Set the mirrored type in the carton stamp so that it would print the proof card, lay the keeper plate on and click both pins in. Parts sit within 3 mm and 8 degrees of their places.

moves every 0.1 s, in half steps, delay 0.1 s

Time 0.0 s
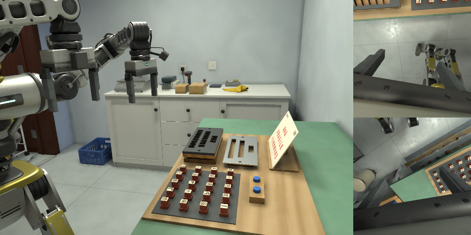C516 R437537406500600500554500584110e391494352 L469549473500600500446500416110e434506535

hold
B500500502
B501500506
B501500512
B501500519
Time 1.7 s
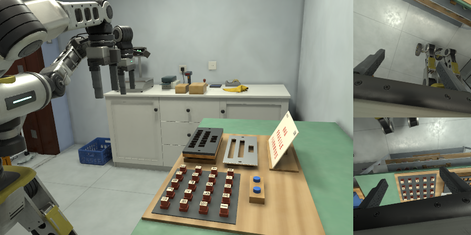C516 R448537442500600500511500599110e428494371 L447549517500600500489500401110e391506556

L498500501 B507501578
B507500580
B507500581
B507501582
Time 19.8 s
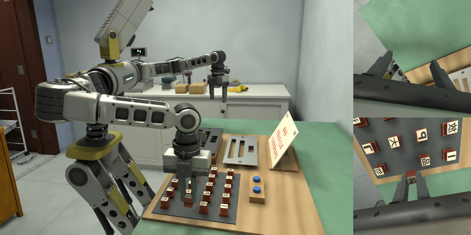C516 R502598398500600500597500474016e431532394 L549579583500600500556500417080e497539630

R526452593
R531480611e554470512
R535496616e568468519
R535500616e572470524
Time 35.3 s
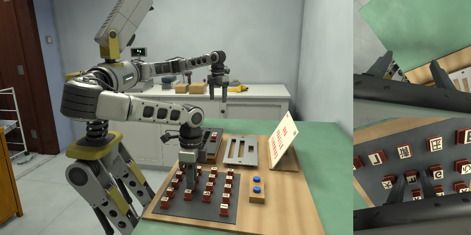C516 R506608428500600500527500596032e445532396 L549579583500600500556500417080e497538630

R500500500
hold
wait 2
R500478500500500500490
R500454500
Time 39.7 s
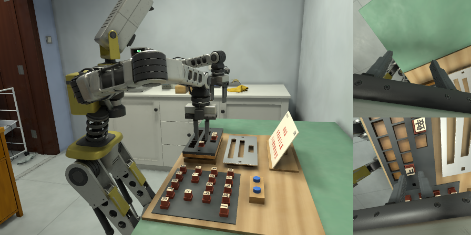C516 R519591480501600500596499473026e480519422 L549579583500600500556500417080e497538630

R500500382e434508438
R500508377
R500508377498500501504
R499510380
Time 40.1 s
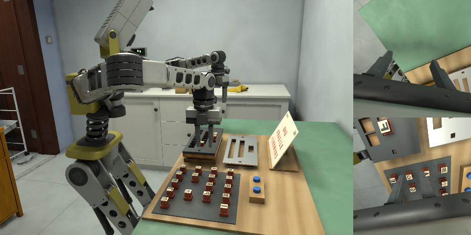C516 R519589455501600500596500473029e466520408 L549579583500600500556500417080e497538630

R500516385
R499530405
R500540428
R502540456e488510493
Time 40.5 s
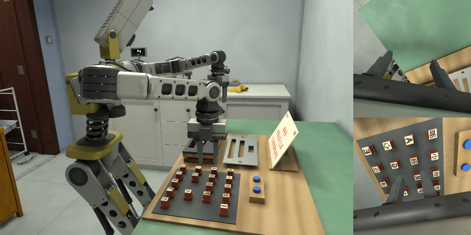C516 R519593431500600500596500473033e454525401 L549579583500600500556500417080e497538630

R500530478
R500516493
hold
hold
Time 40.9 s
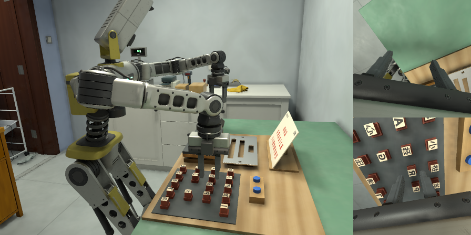C516 R519600424500600500596500473033e453527400 L549579583500600500556500417080e497538630

hold
R500518500
R500536500
R499540498
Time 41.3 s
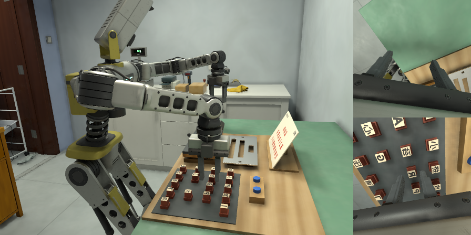C516 R519603424500600500596500473033e453528400 L549579583500600500556500417080e497538630

R500530500
R500516500
hold
hold
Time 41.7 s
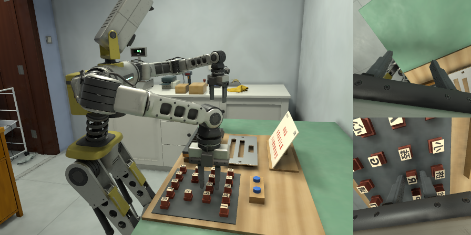C516 R519608424500600500596500473033e455530400 L549579583500600500556500417080e497538630

R500498500500500500477
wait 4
R500500500500500500490
hold
hold
R500478500
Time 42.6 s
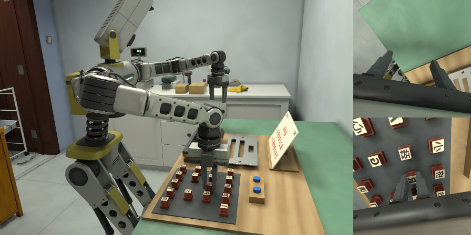C516 R519608424500600500596500473016e455530400 L549579583500600500556500417080e497538630

R501450502
R501420512
R499404527
R501422562e513462513
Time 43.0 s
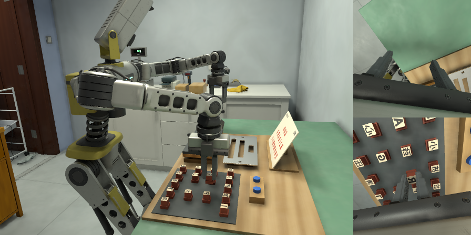C516 R519598425500600500596500473016e453527400 L549579583500600500556500417080e497538630

R504452596e537468523
R505480615e553476532
R504496620e560480539
R504502620e563480547
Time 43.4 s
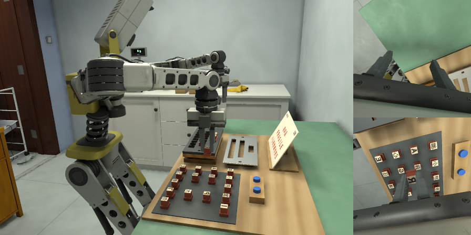C516 R519586444500600499596500473016e460520405 L549579583500600500556500417080e497538630

R504502620
R504502620
R503502616
R503506602502500499500
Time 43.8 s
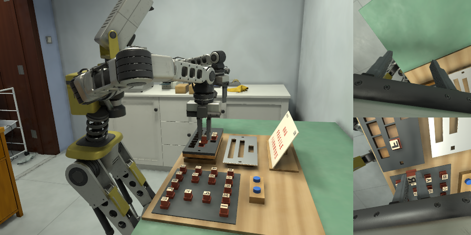C516 R520586471500600499596500473016e475517417 L549579583500600500556500417080e497538630

R502510583
R502514557
R502516532
R502512513
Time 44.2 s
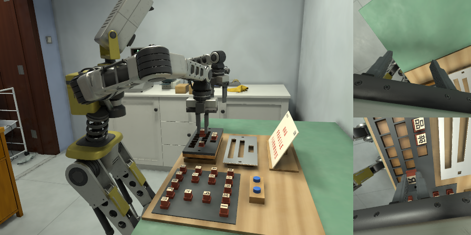C516 R520588489500600499596500473016e484517429 L549579583500600500556500417080e497538630

hold
hold
hold
R500514500
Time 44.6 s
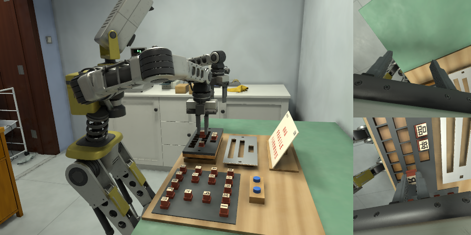C516 R520590491500600500596500473016e485518430 L549579583500600500556500417080e497538630

R499528498e504506502
R499532498
R500528500
R500524500
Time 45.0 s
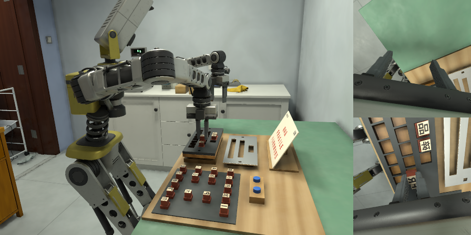C516 R520595491500600500596500473016e486519430 L549579583500600500556500417080e497538630

R503518501
R502510499
hold
hold
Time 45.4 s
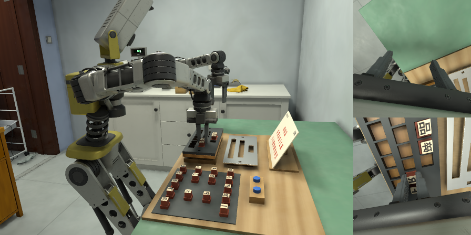C516 R520598491500600500596500473016e487521431 L549579583500600500556500417080e497538630

R500500500
R500500500500500500510
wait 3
R500498500
R500480500
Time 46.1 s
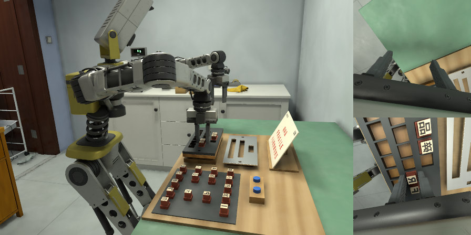C516 R520598491500600500596500473026e487521431 L549579583500600500556500417080e497538630

R498460494
R492454467
R486458437500500500503
R481478411
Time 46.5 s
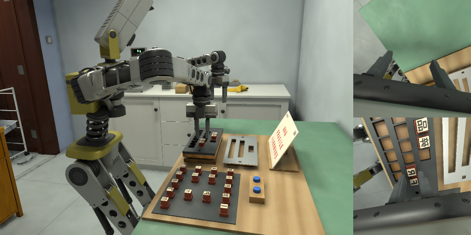C516 R520591488500600500596500473026e484518427 L549579583500600500556500417080e497538630

R477498397
R475508391e426506429
R475510391500500500504
R476512396
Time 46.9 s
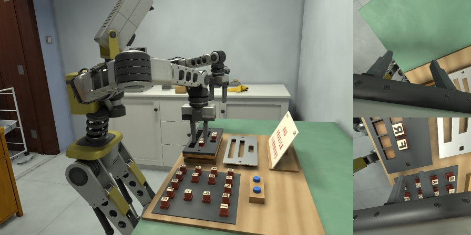C516 R515589466500600500596500473029e470518412 L549579583500600500556500417080e497538630

R478518402
R483532420
R488542443
R492536467
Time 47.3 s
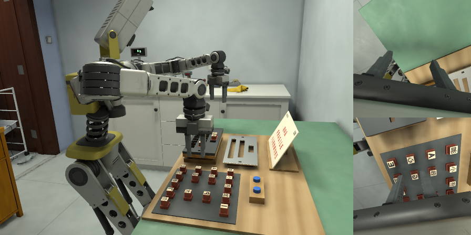C516 R510594445501600501596500473033e455524401 L549579583500600500556500417080e497538630

R495526482
R497514492
hold
hold
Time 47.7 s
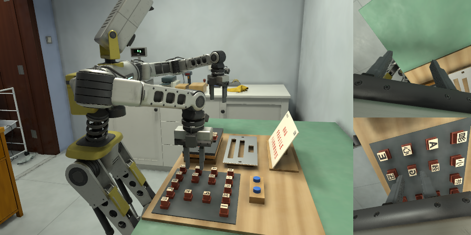C516 R509600440500600500596500473033e452527399 L549579583500600500556500417080e497538630

hold
hold
R503500501
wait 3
R500520500
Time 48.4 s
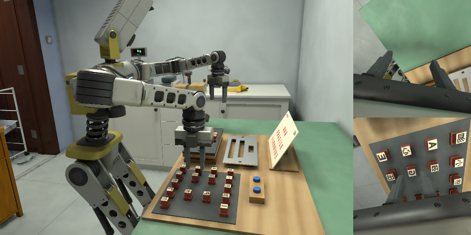C516 R509600440500600500596500473033e452527400 L549579583500600500556500417080e497538630

R500538500e509506503
R500538500
R500528500
R498518501
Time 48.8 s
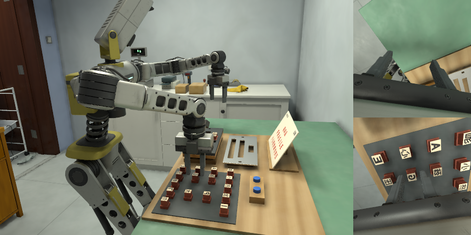C516 R509606440500600500596500473033e454528400 L549579583500600500556500417080e497538630

R500506500
hold
R500500500500500500477
hold
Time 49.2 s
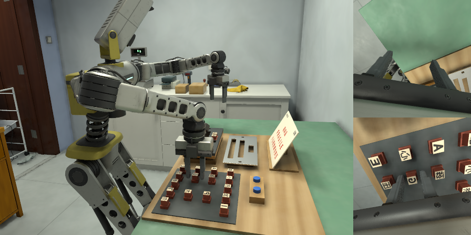C516 R509608440500600500596500473033e454529400 L549579583500600500556500417080e497538630

hold
hold
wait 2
R499476498500500500490
R500450500
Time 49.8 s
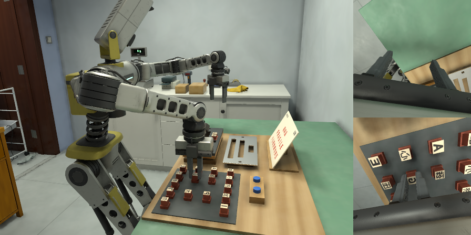C516 R509608440500600500596500473016e454529400 L549579583500600500556500417080e497538630

R502422511
R505406526
R515420558e533458524
R522450591e564458541
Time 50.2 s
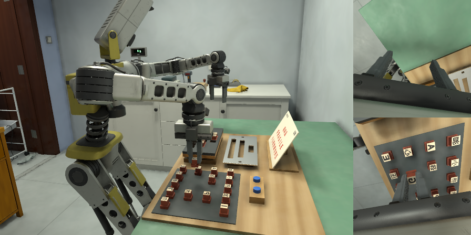C516 R510592443501600500596499473016e452524400 L549579583500600500556500417080e497538630

R526478608
R526496615
R528502616
R528502616e578486580
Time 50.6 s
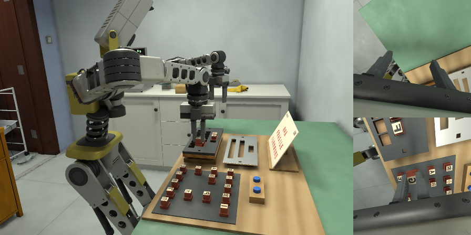C516 R515586465500600500596500473016e469517411 L549579583500600500556500417080e497538630

R528502616
R526502610
R521506596
R519510579
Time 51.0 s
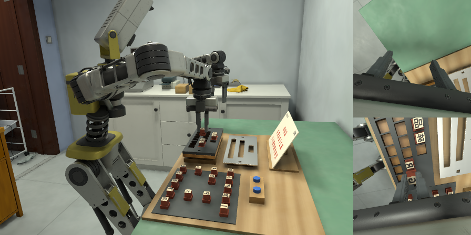C516 R521586490500600500596500473016e485515430 L549579583500600500556500417080e497538630

R512514554
R507516532500500500500
R503510512
hold
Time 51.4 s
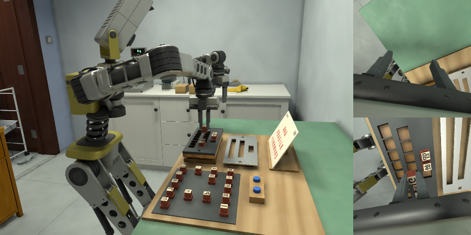C516 R524589503500600500596500473016e491517441 L549579583500600500556500417080e497538630

hold
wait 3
R499500498
hold
hold
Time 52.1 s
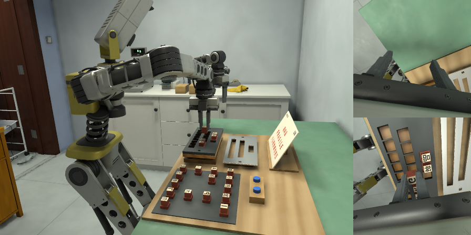C516 R524589503500600500596500473016e491517441 L549579583500600500556500417080e497538630

hold
R501514502
R501528502
R501534502
R503530501
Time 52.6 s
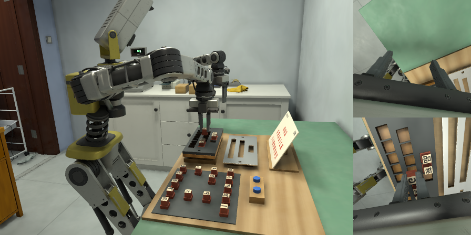C516 R524592504500600500596500473016e492519442 L549579583500600500556500417080e497538630

R502524499
R502518499
R500510500
hold
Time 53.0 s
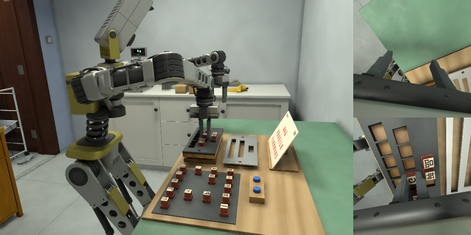C516 R524598504500600500596500473016e493522442 L549579583500600500556500417080e497538630

hold
R502500499500500500510
hold
hold
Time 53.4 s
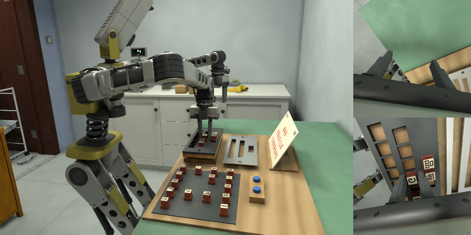C516 R524598504500600500596500473026e493522442 L549579583500600500556500417080e497538630

hold
R500496500
R499476498
R499454488e488470489
R500450454
